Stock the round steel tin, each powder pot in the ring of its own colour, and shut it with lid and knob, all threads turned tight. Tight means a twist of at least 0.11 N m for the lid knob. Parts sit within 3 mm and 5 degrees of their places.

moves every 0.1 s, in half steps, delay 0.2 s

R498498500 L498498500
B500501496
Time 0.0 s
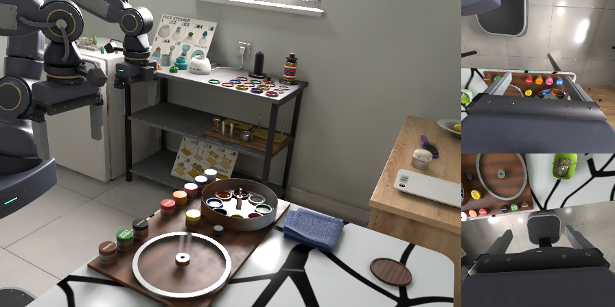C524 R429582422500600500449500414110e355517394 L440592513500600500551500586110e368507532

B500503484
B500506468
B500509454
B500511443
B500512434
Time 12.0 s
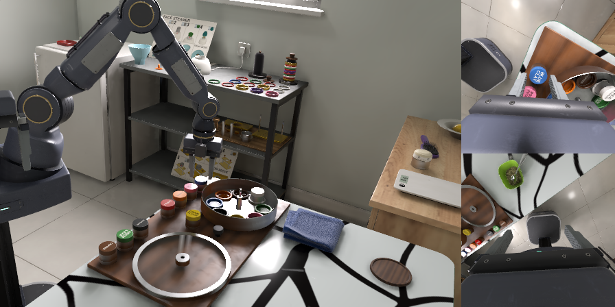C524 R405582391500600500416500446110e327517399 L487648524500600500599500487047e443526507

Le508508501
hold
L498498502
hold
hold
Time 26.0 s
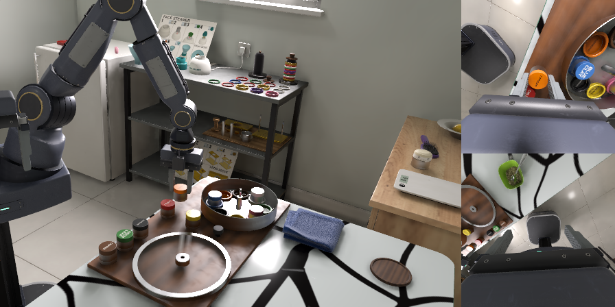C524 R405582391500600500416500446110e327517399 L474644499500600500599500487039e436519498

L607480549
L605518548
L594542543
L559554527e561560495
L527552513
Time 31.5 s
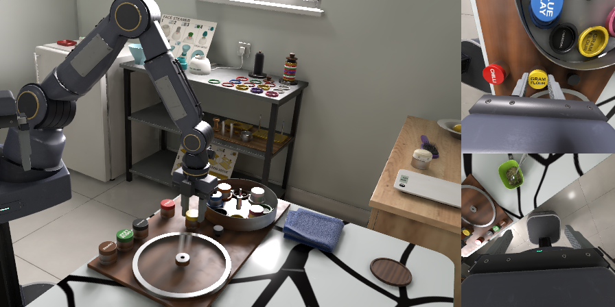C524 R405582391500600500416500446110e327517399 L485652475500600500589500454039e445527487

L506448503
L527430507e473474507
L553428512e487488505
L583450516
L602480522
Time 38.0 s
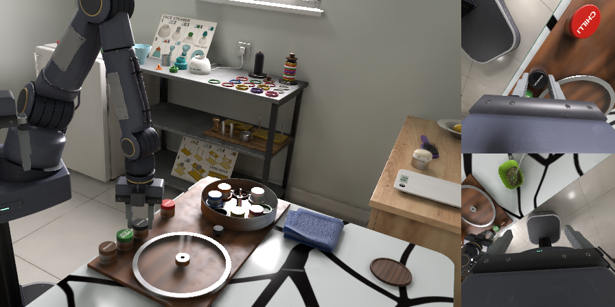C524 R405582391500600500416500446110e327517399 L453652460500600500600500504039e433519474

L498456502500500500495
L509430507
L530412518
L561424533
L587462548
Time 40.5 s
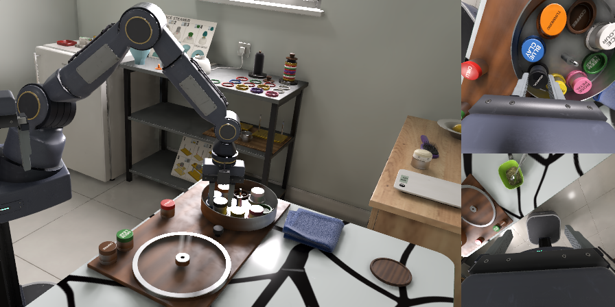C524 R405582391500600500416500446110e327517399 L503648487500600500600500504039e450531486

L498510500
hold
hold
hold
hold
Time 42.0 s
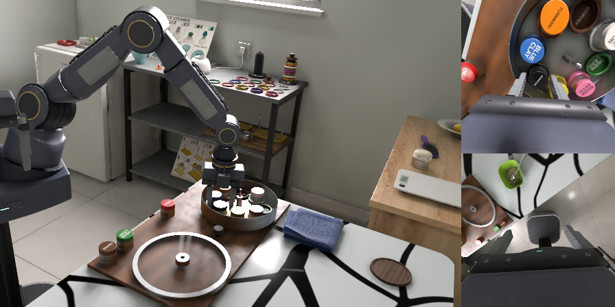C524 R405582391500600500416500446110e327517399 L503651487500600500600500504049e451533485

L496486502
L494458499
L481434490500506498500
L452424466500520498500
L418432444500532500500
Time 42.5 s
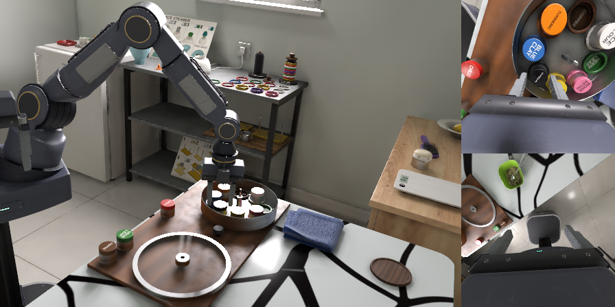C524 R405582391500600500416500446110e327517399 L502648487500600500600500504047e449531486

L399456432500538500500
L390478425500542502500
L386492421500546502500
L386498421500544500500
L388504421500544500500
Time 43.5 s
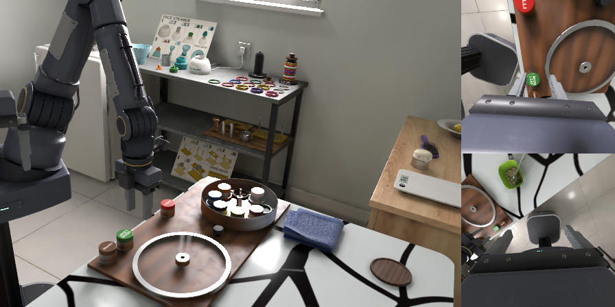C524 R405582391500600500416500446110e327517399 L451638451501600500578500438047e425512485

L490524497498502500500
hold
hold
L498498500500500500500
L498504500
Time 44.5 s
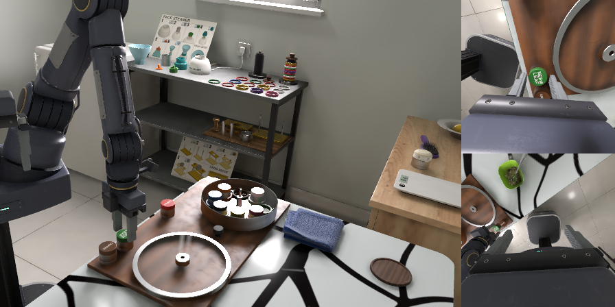C524 R405582391500600500416500446110e327517399 L446650448500600500574500432047e430518472

hold
hold
L498498502500500500489
hold
hold
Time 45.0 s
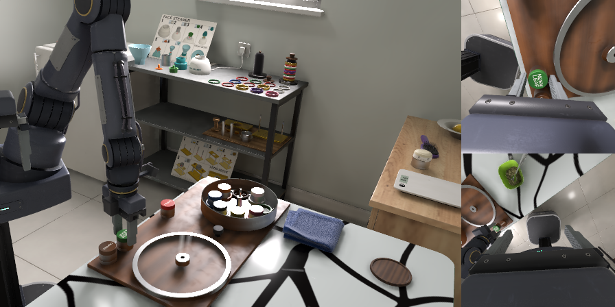C524 R405582391500600500416500446110e327517399 L446652447500600500574500432047e432520470

L498498500
hold
hold
hold
L498476502500500500495e483486510
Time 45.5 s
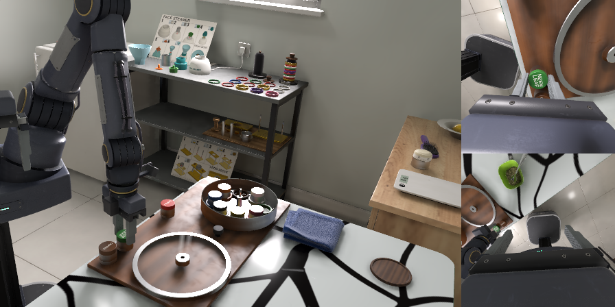C524 R405582391500600500416500446110e327517399 L446652448500600500574500432039e432520470

L500446502e468470537
L521424512
L549418530
L579434545
L598458556
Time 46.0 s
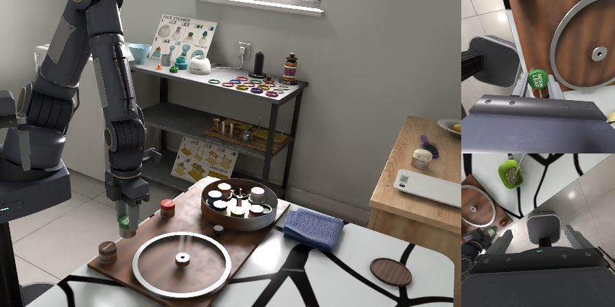C524 R405582391500600500416500446110e327517399 L449641449500600500574500432039e427514478

L606480562
L609490565
L611496565
L612498563
L612498563
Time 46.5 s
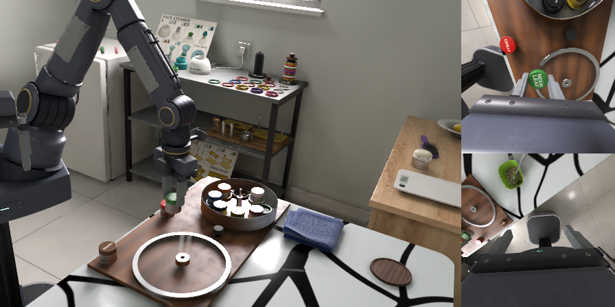C524 R405582391500600500416500446110e327517399 L476633464499600500574500432039e429514489

L611498565
L611498565
L609500565
L610504563e562564501
L610510561
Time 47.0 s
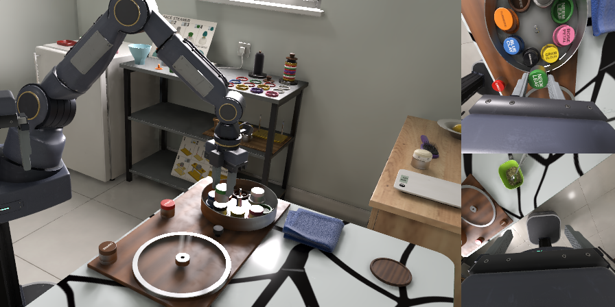C524 R405582391500600500416500446110e327517399 L503633480499600500574501432039e443525490

L602526558
L589546552
L558554535
L528552515
L508532503
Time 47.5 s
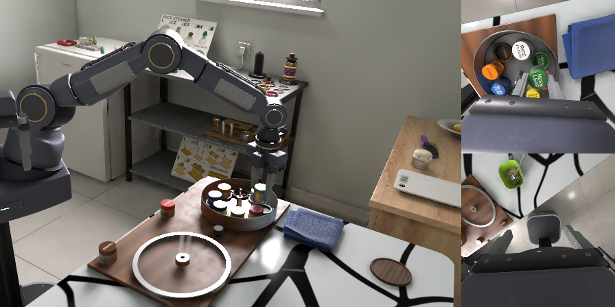C524 R405582391500600500416500446110e327517399 L531639495499600500574501432039e460546493

L500510500
hold
hold
hold
L498498500
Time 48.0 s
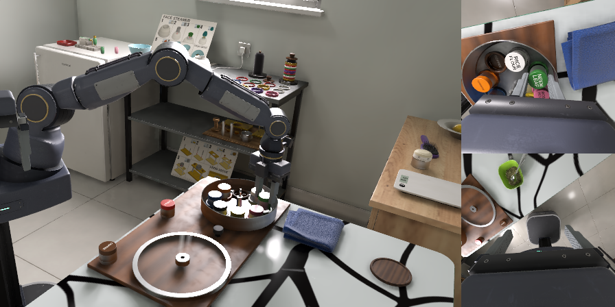C524 R405582391500600500416500446110e327517399 L535647497500600500574500432039e464553494

L498502500
L498506500
L496508500
L496508500
L498508502
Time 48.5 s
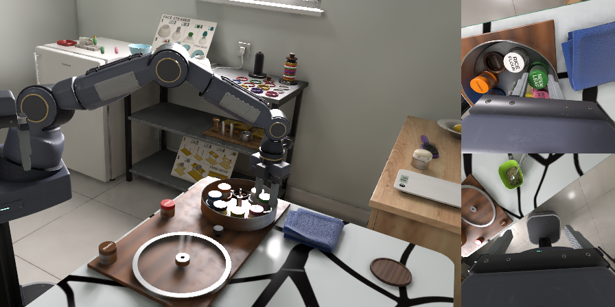C524 R405582391500600500416500446110e327517399 L535648497500600500574500432039e464554493

L498510502
L498508500
hold
hold
L498498502500500498510
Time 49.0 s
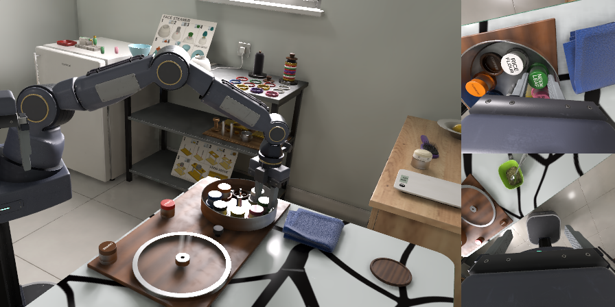C524 R405582391500600500416500446110e327517399 L535651497500600500574500432039e465556493

L498498502500500498508
L498498502500500500500
hold
L496496500
L494472497
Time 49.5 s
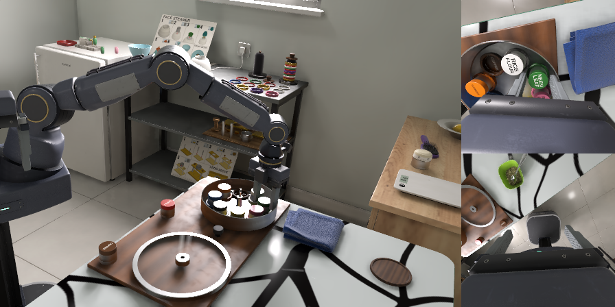C524 R405582391500600500416500446110e327517399 L535651497500600500574500432047e465556493

L489444495
L461436475500504500500
L425448453500508500500
L401468436500512500500
L389486431500512500500
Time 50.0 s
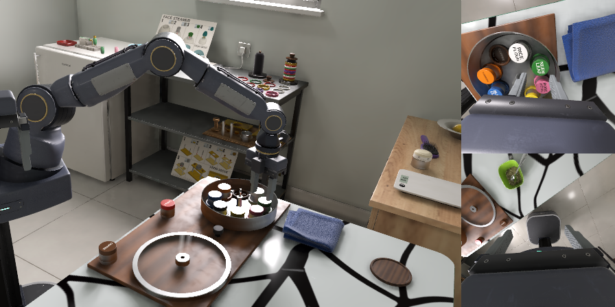C524 R405582391500600500416500446110e327517399 L529641494500600500572500431047e461548493

L384496426500512500500e444434476
L384498426500512500500e446444476
L385498428500512502500
L384500426500512502500
L385500428500510502500
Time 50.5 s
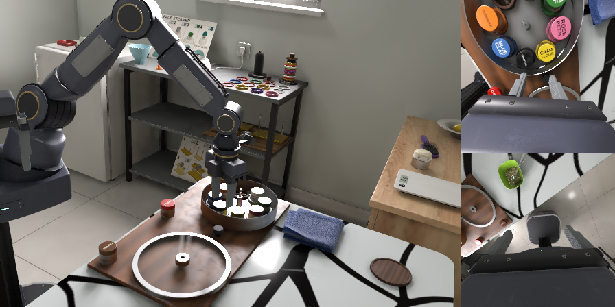C524 R405582391500600500416500446110e327517399 L500639475501600500564499423047e446527488

L382498426500512502500
L384498426500512500500
L386498426500512500500
L384498424500512500500
L386498426500512502500e464486462
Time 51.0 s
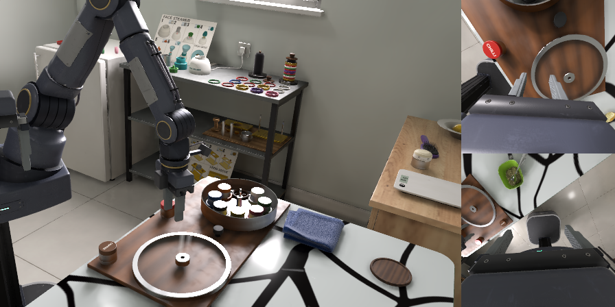C524 R405582391500600500416500446110e327517399 L471639455501600500556500417047e434518484

L387504429500512502500
L395510434500510500500
L425524453500508500500
L455538473
L483534490
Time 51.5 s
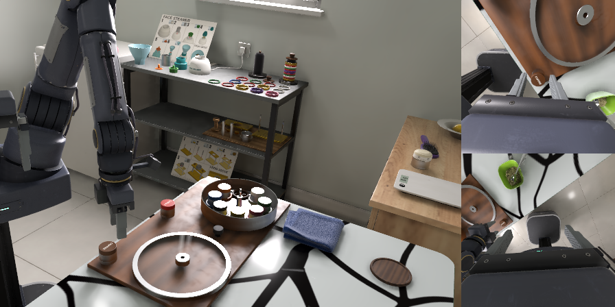C524 R405582391500600500416500446110e327517399 L442640437501600500547500412047e424514474

L494514497
hold
L498498502
hold
L500512500
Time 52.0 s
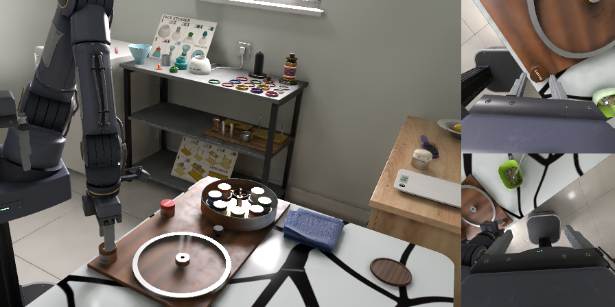C524 R405582391500600500416500446110e327517399 L439646435500600500546500411047e425517466

L500526500
L500530502
L498522502
L498512502
hold
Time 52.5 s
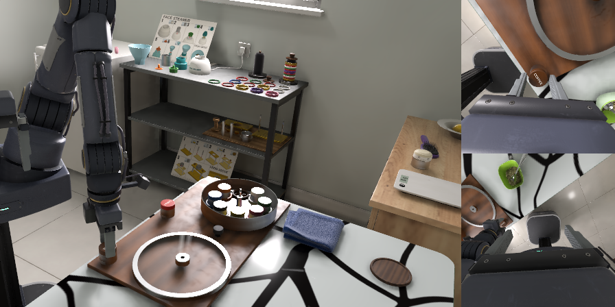C524 R405582391500600500416500446110e327517399 L439651435500600500546500411047e427519462

hold
hold
hold
hold
hold
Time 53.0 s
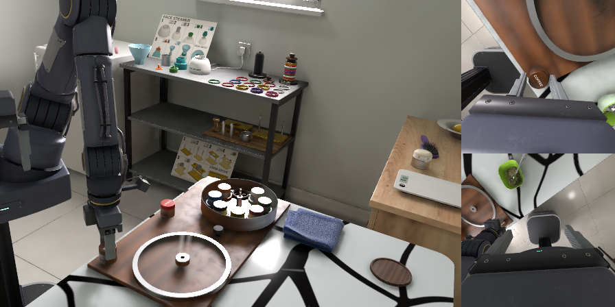C524 R405582391500600500416500446110e327517399 L439652435500600500546500411047e427520461

L498500502
hold
hold
hold
L498498500500500500489
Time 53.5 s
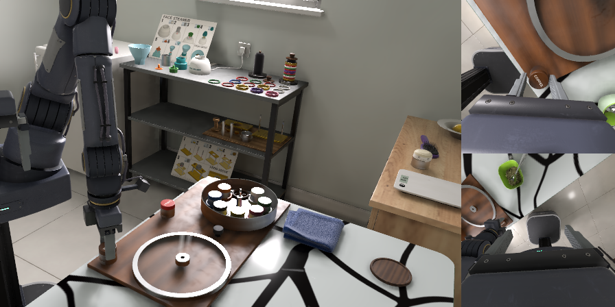C524 R405582391500600500416500446110e327517399 L439652435500600500546500411047e427520461

hold
hold
hold
hold
hold
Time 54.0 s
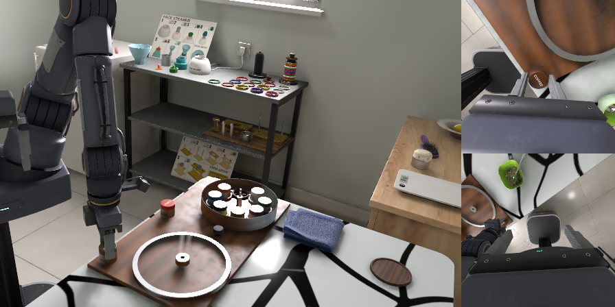C524 R405582391500600500416500446110e327517399 L439652435500600500546500411039e427520461

L500488502
L500462502500500500495
L505434509
L521414525
L543422547
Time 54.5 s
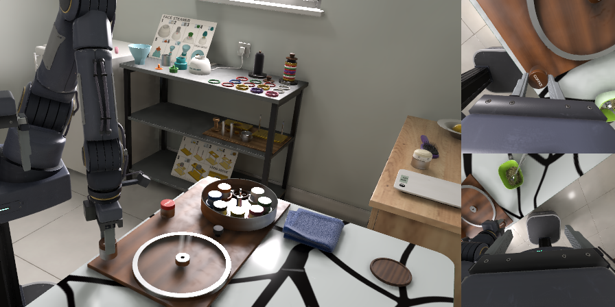C524 R405582391500600500416500446110e327517399 L439647435500600500546500411039e426518464

L566456572
L582486590500500500500
L592498597
L592498595
L590498595
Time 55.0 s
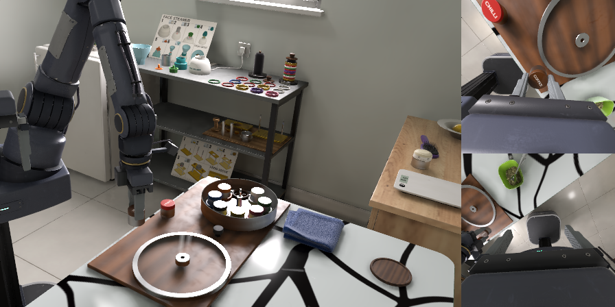C524 R405582391500600500416500446110e327517399 L455635452500600500546500411039e425512485

L590498597e524514515
L590498597
L588498593
L590498595
L590498595
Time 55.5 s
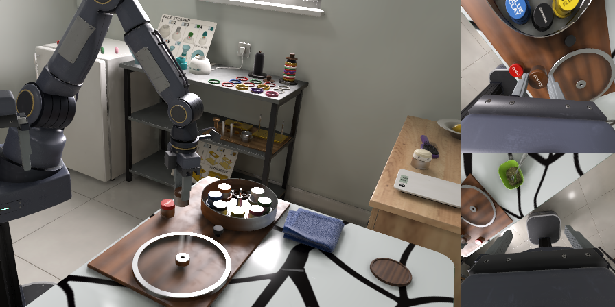C524 R405582391500600500416500446110e327517399 L479635477500600500546500411039e431515492

L588498595
L590498595
L588498595
L583506588
L572528577
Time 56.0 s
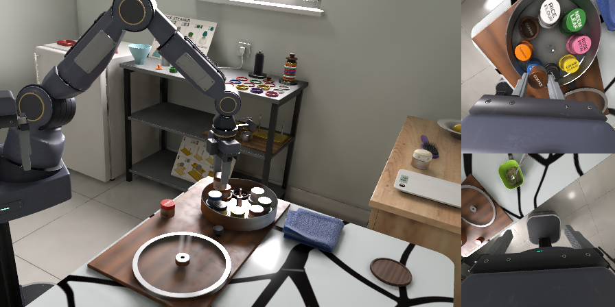C524 R405582391500600500416500446110e327517399 L504635502499600500546500411039e443524497

L554548558
L529556531
L509548511
L500524500
hold
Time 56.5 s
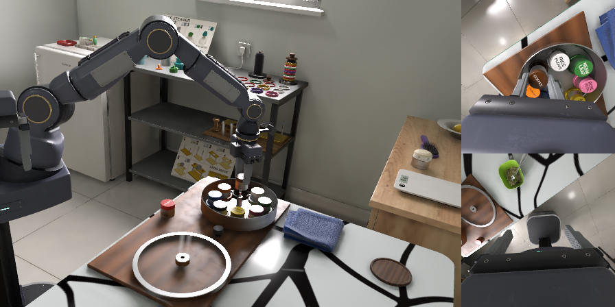C524 R405582391500600500416500446110e327517399 L518644517499600500546500411039e456539503

hold
hold
hold
hold
L496500502
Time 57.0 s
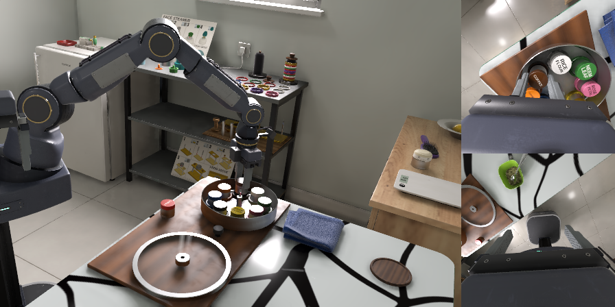C524 R405582391500600500416500446110e327517399 L519647517500600500546500411039e457541503

L496504502
L496506500
L498508500
L498508500e503508508
L498510502
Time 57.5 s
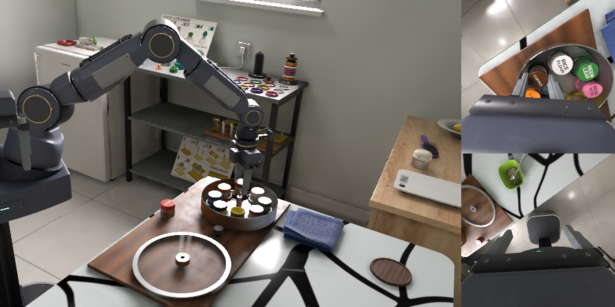C524 R405582391500600500416500446110e327517399 L518648517500600500546500411039e457542503

L498508502
L498506500
L498504500
hold
hold
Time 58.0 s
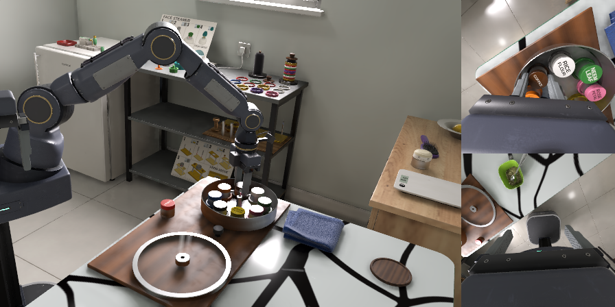C524 R405582391500600500416500446110e327517399 L518651517500600500546500411039e458543504

L498498500500500500510
L498498500500500500508
hold
hold
hold
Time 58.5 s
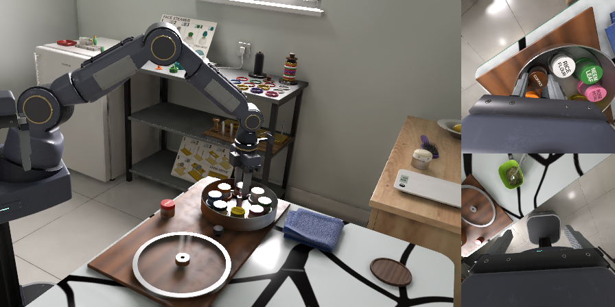C524 R405582391500600500416500446110e327517399 L518651517500600500546500411039e458544504

hold
L496488500
L496460498
L490438485500492500500
L477432453500478500500
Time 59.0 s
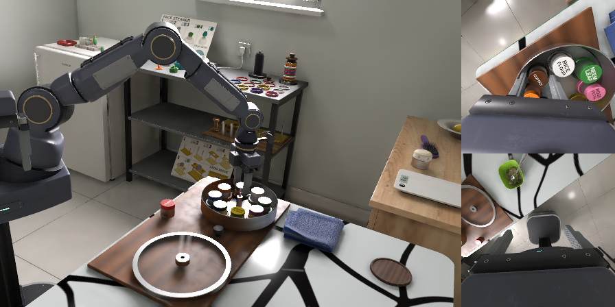C524 R405582391500600500416500446110e327517399 L518650517500600500546500411047e458543504

L463448419500464500500
L454470396500452500500
L447490383500446500500
L445498381500446500500
L447498383500446500500
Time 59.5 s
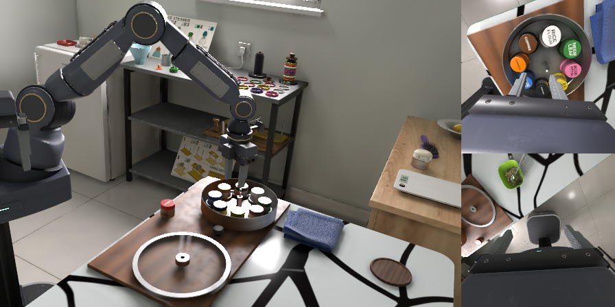C524 R405582391500600500416500446110e327517399 L510637498500600500570500428047e449531497

L447498381500444500500e475480437
L447498383500444500500e475486433
L445500379500444500500e474490431
L445498381498444500500e472494432
L445498381498444500500
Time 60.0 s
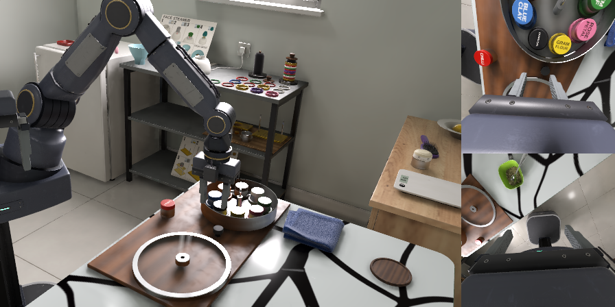C524 R405582391500600500416500446110e327517399 L497637467500600501596500471047e442524481

L447506385500446500500
L455530400500454500500
L466550424500464500500
L480556462500480500500
L491546487
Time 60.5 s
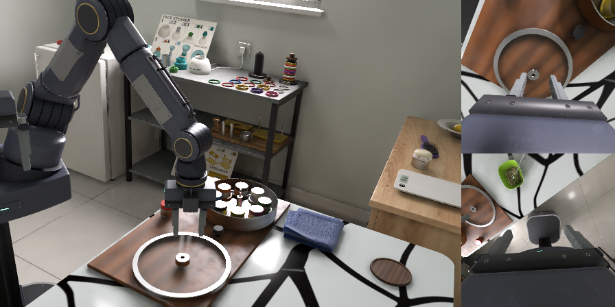C524 R405582391500600500416500446110e327517399 L484642438500600501599499516047e435525462

L496524500
L500506500498500500500
hold
hold
L498510500
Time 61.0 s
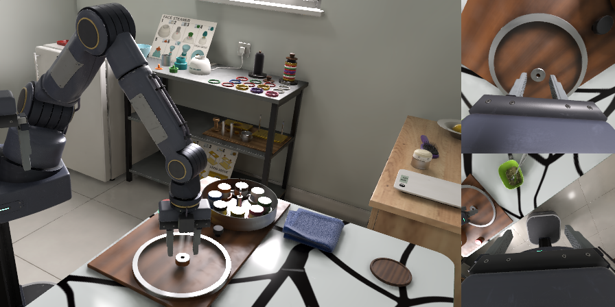C524 R405582391500600500416500446110e327517399 L483650435500600500598500522047e437530456

L498522502
L498524502
L498518502
L498510500
hold
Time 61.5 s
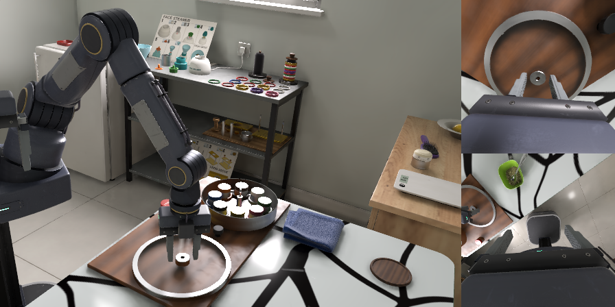C524 R405582391500600500416500446110e327517399 L483654435500600500598500522047e439533455

hold
hold
L498498502500500500478
hold
hold
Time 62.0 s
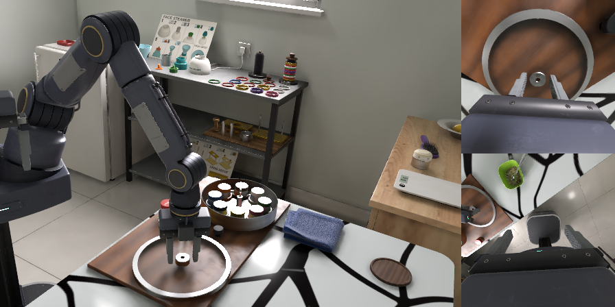C524 R405582391500600500416500446110e327517399 L483655435500600500598500522047e439534454

hold
hold
hold
L498482500
L498454500
